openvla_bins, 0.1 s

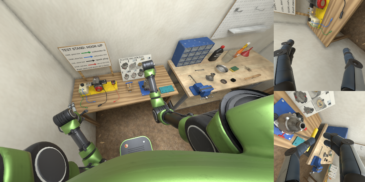R 138 -186 878, 34 -31 89, 23 -89 -40, 22, tips 0 -20 146, 12 19 147, -12 19 146. L -458 162 706, -46 -17 87, 39 84 38, 126, tips 0 75 145, 12 -74 147, -12 -74 147. Base. Head -12 58. Camera 1834, 0 -53 -85

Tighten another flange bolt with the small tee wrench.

131 130 127 127 105 91 44 128 128 128 128 128 128 128 128 128 128 128 128 128 128 128 255 128 128 128 128 128 128 128 128 128 128 128 128 128 128
